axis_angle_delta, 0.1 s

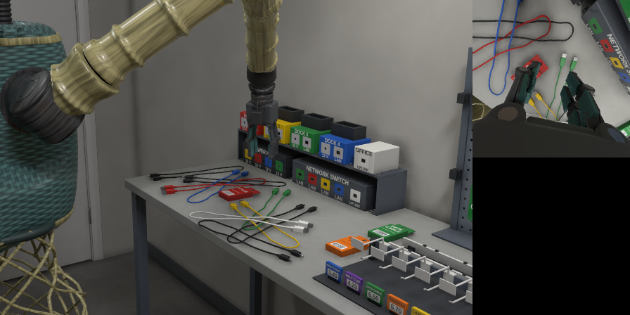R 711 -156 939, 9 6 -99, 52 -86 -1, 50. Base. Camera -366 -1544 1413, 56 79 -27, 82 -58 0

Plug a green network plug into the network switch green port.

position: 1.3 -1.9 -3.9; rotation: 0.06 -0.33 0.94 4.2; gripper: 5.0
base: 0.0 0.0 0.0
